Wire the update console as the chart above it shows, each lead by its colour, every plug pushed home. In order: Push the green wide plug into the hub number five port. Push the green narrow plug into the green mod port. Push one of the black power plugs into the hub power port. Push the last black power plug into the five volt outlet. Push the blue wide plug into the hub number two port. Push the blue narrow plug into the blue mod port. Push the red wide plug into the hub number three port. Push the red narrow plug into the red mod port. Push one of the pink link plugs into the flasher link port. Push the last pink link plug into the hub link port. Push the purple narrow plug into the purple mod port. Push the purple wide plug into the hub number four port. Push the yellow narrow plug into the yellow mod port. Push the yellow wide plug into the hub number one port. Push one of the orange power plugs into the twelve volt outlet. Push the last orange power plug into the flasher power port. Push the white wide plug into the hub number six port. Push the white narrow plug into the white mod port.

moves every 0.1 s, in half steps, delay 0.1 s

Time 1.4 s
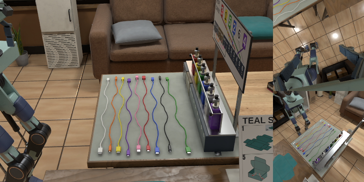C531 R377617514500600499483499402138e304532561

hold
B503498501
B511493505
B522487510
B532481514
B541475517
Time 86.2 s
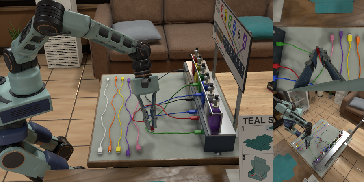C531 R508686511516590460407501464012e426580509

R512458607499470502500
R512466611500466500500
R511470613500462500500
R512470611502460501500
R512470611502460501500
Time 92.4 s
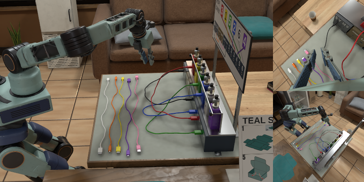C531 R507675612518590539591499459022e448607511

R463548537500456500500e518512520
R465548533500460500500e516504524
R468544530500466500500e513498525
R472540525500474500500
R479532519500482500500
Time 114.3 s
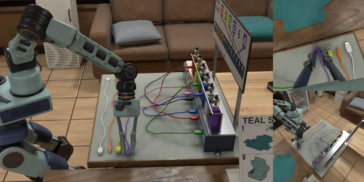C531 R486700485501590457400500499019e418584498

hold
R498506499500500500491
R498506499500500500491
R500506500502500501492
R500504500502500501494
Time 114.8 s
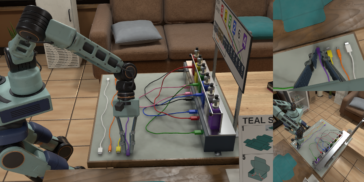C531 R485700484500590457400500499012e417584498

R500504500500500500494
R500504500500500500494
hold
hold
R506488502
R514468504500496500500
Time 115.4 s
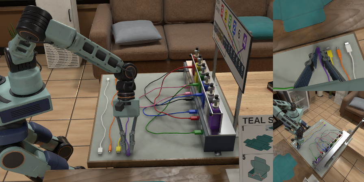C531 R485700485500590457400500500012e417584498

R526446506500484500500
R537436509500470500500
R549440512500460500500
R556452512500456500500
R558464511500454500500
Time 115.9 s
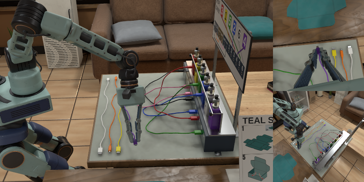C531 R495686487511590459403500475012e413579500

R556472510500454500500
R556478510498454499500
R556480510499454497500
R554480510501454498500
R553480509500454500500
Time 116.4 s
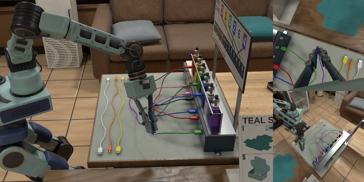C531 R510679490527590466422499437012e413582496

R555480508500454500500
R558482507501452498500
R558482507501452498500
R560480507499454497500
R565480510498454499500
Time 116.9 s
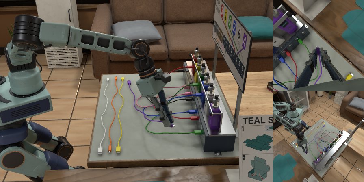C531 R526673492538590481456500410012e416591490

R569484507500454500500
R571486506501456498500
R569492505499462497500
R563498505499472497500
R557506504498480499500
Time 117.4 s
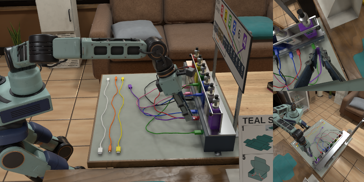C531 R544670494542591497494500400012e429605491

R541508500498490499500
R528508501
R513504499499500497500
hold
hold
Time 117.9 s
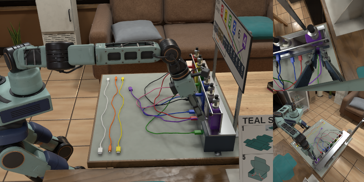C531 R552671494543590499500499400012e435609494

hold
R504500502
R506500500
R508500501
R506500500
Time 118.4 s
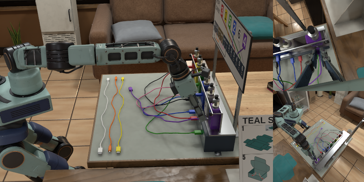C531 R553671494543590499500499400012e436610494

R509500499
R511500500
R515500500
R522500500
R526500500
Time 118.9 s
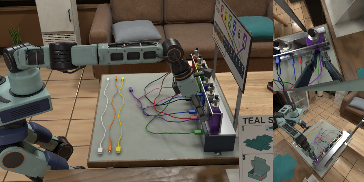C531 R554671494541591500500499400012e439611497

R524500499
hold
hold
hold
R509500499
R503500499500500496512
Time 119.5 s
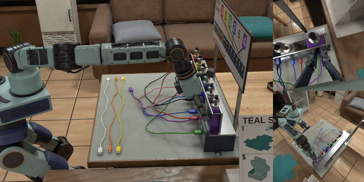C531 R556671494541591500501499400012e440612497

R500500500500500496500
hold
hold
R498498499
R489484500
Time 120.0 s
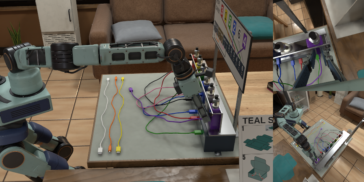C531 R556671494543590499500499400024e438611496

R473468502500498500500
R448456511500492500500
R424454522500484500500
R403466535502474501500
R395482549502464501500
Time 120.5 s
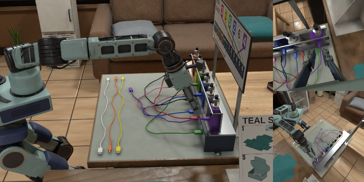C531 R543662497543590502509498400024e422601488

R398498564501456503500
R403506577501450503500e435508464
R421516586503450503500e460524470
R434522592503448503500
R449526596501448503500
